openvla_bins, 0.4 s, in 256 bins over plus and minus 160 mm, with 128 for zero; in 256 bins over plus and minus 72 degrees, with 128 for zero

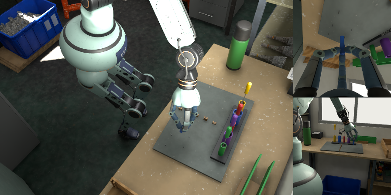R 128 100 910, -2 90 43, 87 22 -43, 11, tips 0 -13 146, 13 7 146, -11 6 146. Base. Camera 905, -8 -59 -80

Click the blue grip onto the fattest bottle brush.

154 113 127 135 113 98 0 128 128 128 128 128 128 128 128 128 128 128 128
